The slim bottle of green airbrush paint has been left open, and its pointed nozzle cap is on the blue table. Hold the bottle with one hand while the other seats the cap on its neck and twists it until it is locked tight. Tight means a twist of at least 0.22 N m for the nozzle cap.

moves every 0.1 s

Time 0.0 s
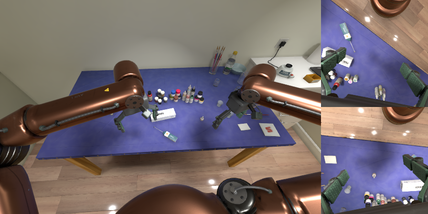C551 R581633333500600500410500457138e634561262 L476626325500600500409500458138e403572275

R500500500500500500460 L500500500500500500460
R499501505500504500460 L502501501501504499460
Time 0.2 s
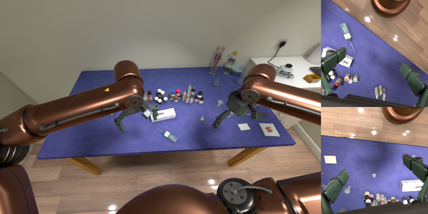C551 R581633333500600500409500458135e634561262 L476626325500600500409500458136e403572275

R497504513500509501460 L505504504502512498460
R494508528500520503460 L511509510505525497460
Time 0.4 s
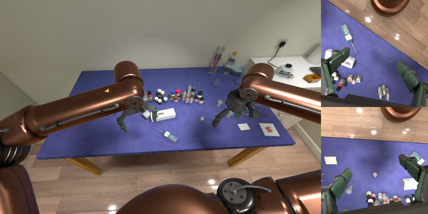C551 R580634336499600500407499464119e634561264 L477627326501600501406502465120e403573275

R491514544500531505460 L518514516509539496460
R489518557499540506460 L524518521513550496460
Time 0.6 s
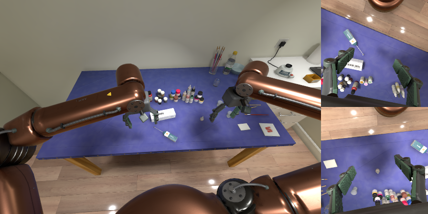C551 R579637344496600500401496483101e634562270 L481629329505600506401505490102e403576277

R488521564499545507460 L527520523515557496460e498531511
R487521567498548507460 L528521525517559498460e500531511
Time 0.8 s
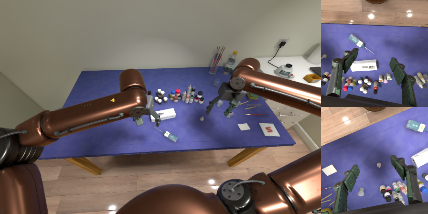C551 R576640356492600500401492511083e634567281 L486633333511599513404507526084e403582279

R486522568497549508460 L528520525519560500461e501530510
R486522569496549508461 L529521524521559502500e501530509
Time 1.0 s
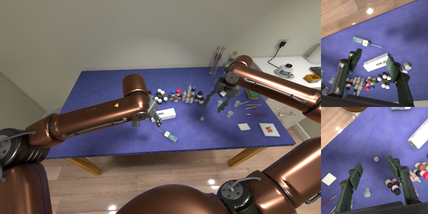C551 R574644368487599500409488540065e635577292 L491637338516597519420502560066e403587281

R486522569495548508500 L528520525523558504500
R486522568494548507500e482563555 L529521524525558506500
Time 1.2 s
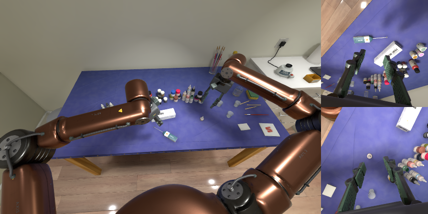C551 R571648380483598500426487565047e633591303 L496640342522594526446490583049e403592283

R486522568493548507500e474554551 L528521524527557508500
R486524567492548507500 L528521524529556509500
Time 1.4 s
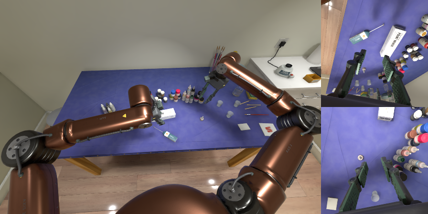C551 R569652392479598500449488585040e629601313 L501644347527591532478473594050e404597284

R487528565491547508500 L528520524530554511500
R488530560491544507500 L526519523530549512500
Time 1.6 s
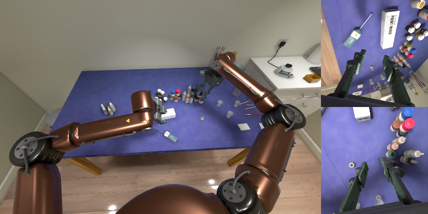C551 R567658403474597501475493597040e623609321 L506648351533586538512456589050e405602285

R489529552492540506500 L524517520528544512500
R492523539494531504500 L517513515522533510500
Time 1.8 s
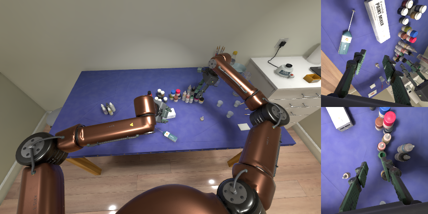C552 R565662410471596501494497600040e616614327 L509650354536583542532446578050e405605285

R495514524497520503500 L510507509514521506500
R498506512 L504503504507509503500
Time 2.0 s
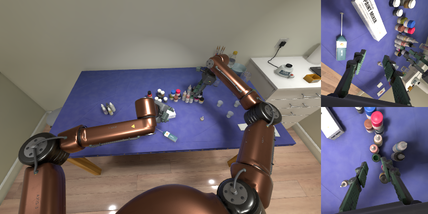C552 R564666416469595502510501599040e612617330 L512652356540580545547440565050e406607286

L502501501503503501500
R499499501501501500500
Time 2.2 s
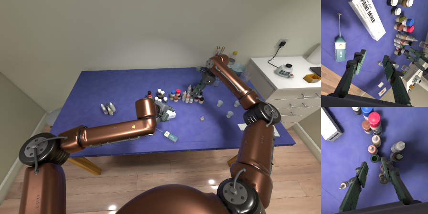C551 R564666417469595503511500599040e611617330 L512652357540580546549440563050e406607286

hold
hold
hold
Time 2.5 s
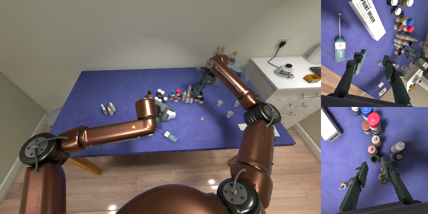C551 R564666417469595504512500599040e611617330 L512653356540580546549440563050e406607286

hold
L499499499
R500499499
R500498499
hold
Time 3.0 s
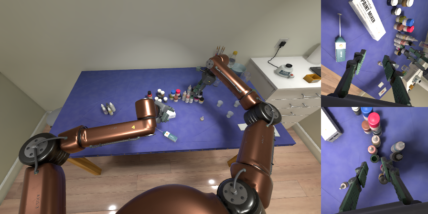C551 R564666417469595504512500599040e612617330 L512652356540580546549440563050e406607286

hold
hold
R499503500
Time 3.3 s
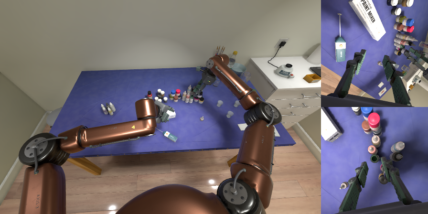C551 R564666417469595504512500599040e612617330 L512652356540580546549440563050e406607286

R498507500
R496515500
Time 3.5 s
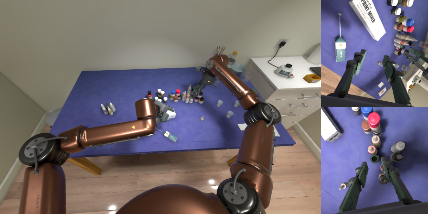C551 R564666417469595504512500599040e611618330 L512652356540580546549440563050e406607286

R495521500
R494524500
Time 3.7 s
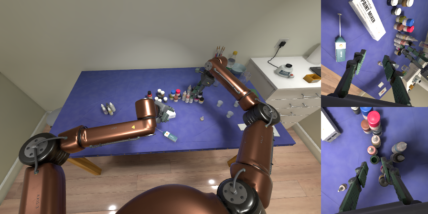C551 R563670417469595504512500599040e611619330 L512652356540580546549440563050e406607286

R494523501
R494519501
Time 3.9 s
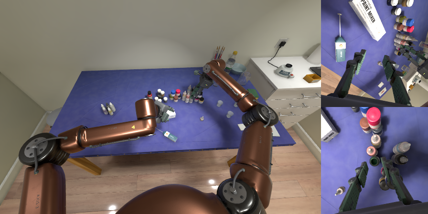C551 R562674417469595504512500599040e611621330 L512652356540580546549440563050e406607286

R495516500
R497511500
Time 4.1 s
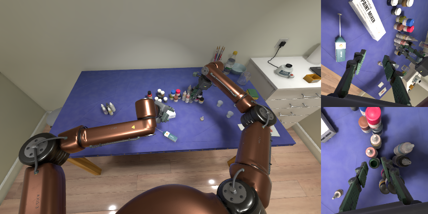C551 R561677417469595503512500599040e610623330 L512652356540580546549440563050e406607286

R498506500
R499502500
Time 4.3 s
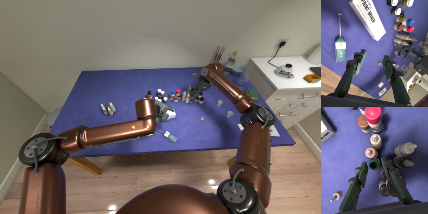C551 R560679417469595503512500599040e610623330 L512652356540580546549440563050e406607286

R499501499500500500484
R500500499
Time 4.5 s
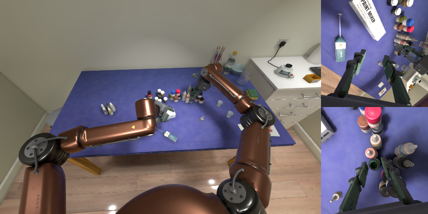C551 R560679417469595504512500599039e610624330 L512652356540580546549440563050e406607286

hold
hold
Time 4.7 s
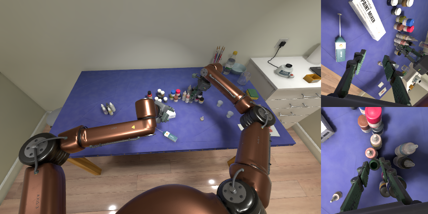C551 R560680417469595503512500599029e610624330 L512652356540580546549440563050e406607286

hold
hold
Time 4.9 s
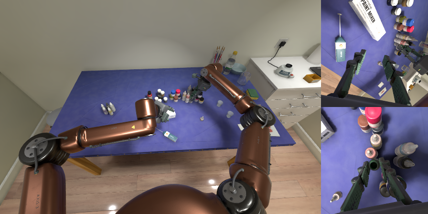C551 R560680417469595503512500599028e610624330 L512652356540580546549440563050e406607286

L500500500501501500500
R501497497 L503502502504506502500e500498500
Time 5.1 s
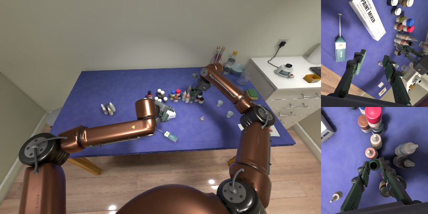C551 R560680417469595503512500599028e610624330 L512652356540580546549439563050e406607286

R502494493 L507505506510512505500
R503489487 L514509512519523510500
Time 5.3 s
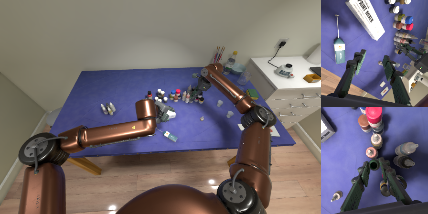C551 R560679416469595504512500599028e611623330 L513653357541579547554438557050e406607286

R503486481 L521514518528533515500
R498486474e521485485 L525518522534540519500
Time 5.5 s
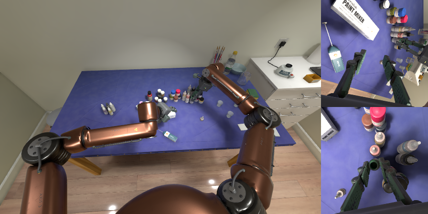C551 R561677413469595504512500599028e614622328 L516655360543575551568436537050e407608287

R491488468 L527520523538542522500
R484494464 L528519524541541524500
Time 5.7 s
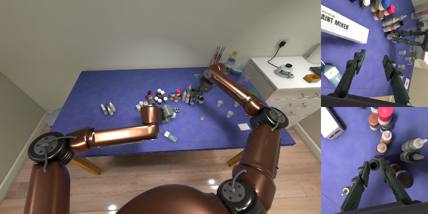C551 R560675408469595504512500599028e619619324 L521659365547569555581442504050e410609288

R480500465 L528520523543539525500
R483504474 L527519522541535524500
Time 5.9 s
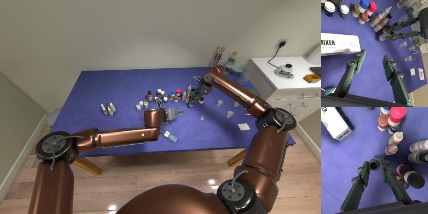C551 R557674402470595504512499599028e622617322 L526662369551562560586458470050e413611289

R488505484 L524518520538530523500
R495503493 L518512515529522517500
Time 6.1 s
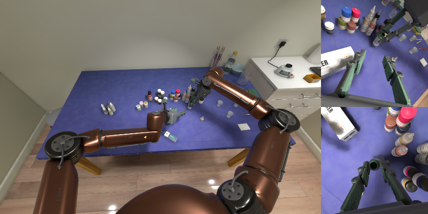C551 R554675398469595504512500599028e623616320 L530666373554555563582481446050e416614291

L512508509519514511500
L505503504510507505500
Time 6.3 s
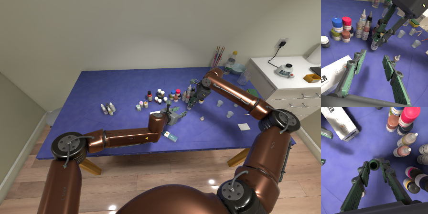C552 R554676398469595503512500599028e623616320 L533668375557551565577496436050e418617291

hold
hold
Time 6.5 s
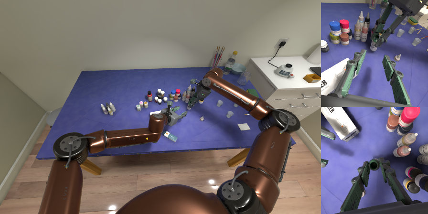C551 R554676398469595503512500599028e623616320 L534668375557550565575500434050e419618291

hold
hold
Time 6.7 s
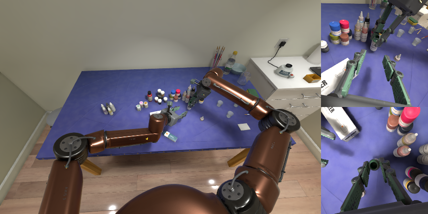C551 R554676398469595503512500599028e623616320 L534668375557550565575500434050e419618291

hold
R499501499
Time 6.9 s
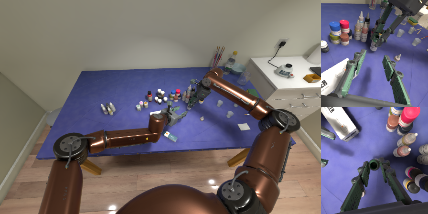C551 R554676398469595503512500599028e623616320 L534668375557550565575500434050e419618291

R499503499
R500506499
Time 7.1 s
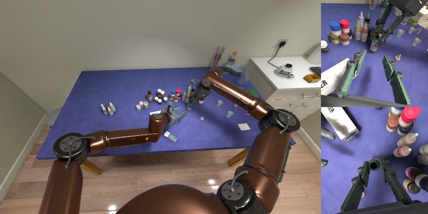C551 R554676398469595503512500599028e623617320 L533668376557550565575500434050e419618291

R500508500
R500508500
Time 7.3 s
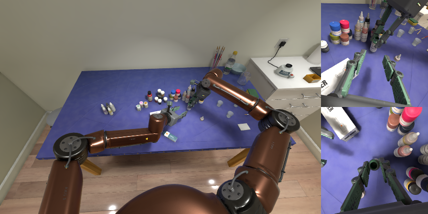C551 R554677398469595503512500599028e623617320 L533668376557550565575500434050e419618291

R500507500
hold
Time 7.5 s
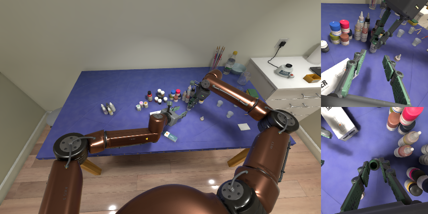C551 R554679398469595503512500599028e623618320 L533668375557550565575500434050e419618291

R500501499500500499522
hold
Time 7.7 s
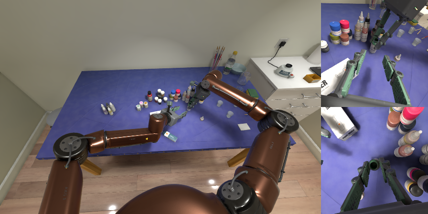C551 R554679398469595503512500599030e623618320 L533668375557550565575500434050e419618291

hold
hold
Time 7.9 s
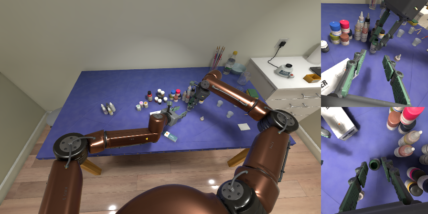C551 R554679398470595503512500599044e623618320 L533668376557550565575500434050e419618291

hold
hold
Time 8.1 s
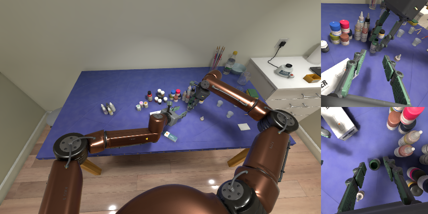C551 R554679398470595503512500599050e623618320 L533668376557550565575500434050e419618291

hold
R501494499
R504487499
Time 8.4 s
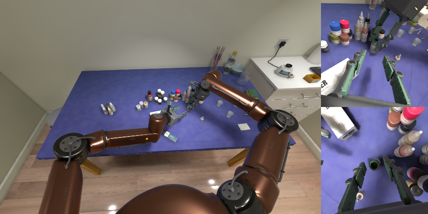C551 R554679398470595503512500599050e623618320 L533668375557550565575500434050e419618291

R507475499501499500500
R510467497502496500492
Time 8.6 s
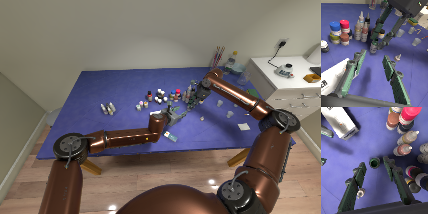C551 R555676398470595503512500599050e624616320 L533668375557550565575500434050e419618291

R512466495504487499500
R512472491507475497500
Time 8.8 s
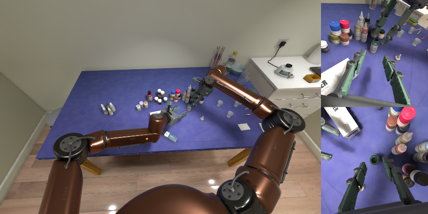C551 R557669397470595504506498600044e625613319 L533668376557550565575500434050e419618291

R512483488511460495500
R511492485514448493500
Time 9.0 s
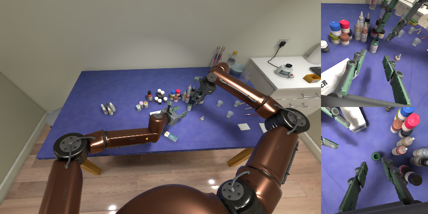C551 R559666396471596504492494600042e626611317 L533668376557550565575500434050e419618291

R512498483515440493500
R512500483515437493500
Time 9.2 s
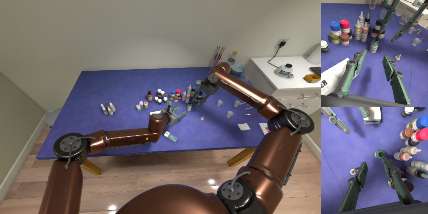C551 R561665392475597503451484586042e628610316 L533668376557550565575500434050e419618291

R512500483514436493500e508490490
R511500483513435493500e507490491
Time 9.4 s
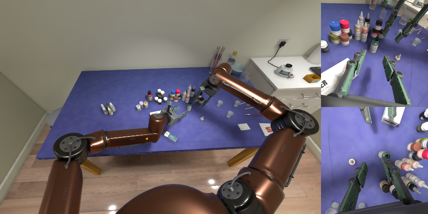C551 R564665389477597503422480559042e629608314 L533668375557550565575500434050e418618291

R511501483512435493500e506490491
R511503483511435493500
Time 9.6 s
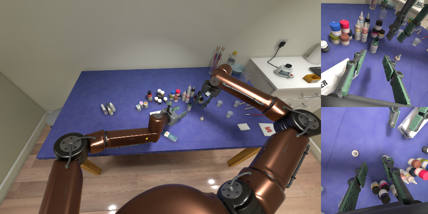C551 R566666387481598502404481522042e630606312 L533668376557550565575500434050e419619291

R511506483510435493500
R511505484510435493500
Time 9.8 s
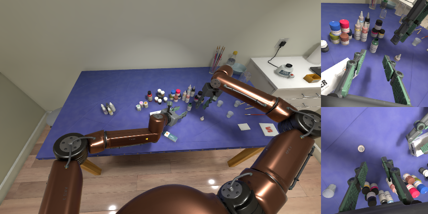C552 R568666383484599502403484482042e632604310 L534668375557550565575500434050e419618291

R511504483509434494500 L502501502
R511505483507434494500 L505505505
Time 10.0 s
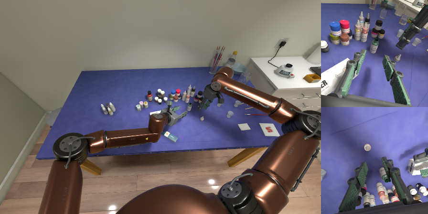C551 R570667381487599502417490444042e633602308 L534668376557550565575500434050e419618291

R510508485505434493500 L511512512
R508511489505434493500 L515517517
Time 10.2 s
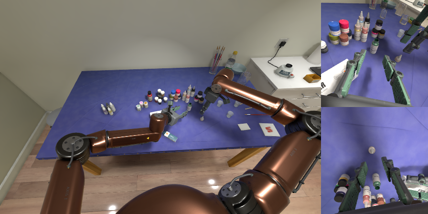C551 R571668378489599501438494422042e634601307 L535669377557550565575500434050e421619292

R505513493504434494500 L519520521
R503517496503435495500 L519521521
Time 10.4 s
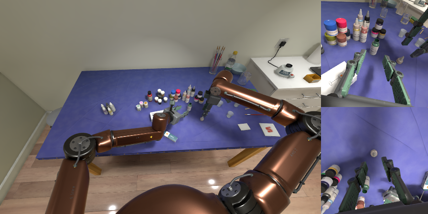C551 R573671376494600501483500401042e634602306 L538673381557550565575500434050e426622293

R501518498502438495500 L518520520
R501517499501444495500 L515517517
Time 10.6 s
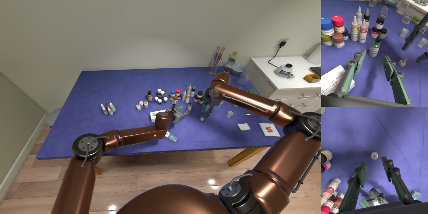C551 R573674376496600500522501403042e634605307 L542677385557550565575500434050e431625293

R500512499501458496500 L511511512
R500507500500473497500 L506506507
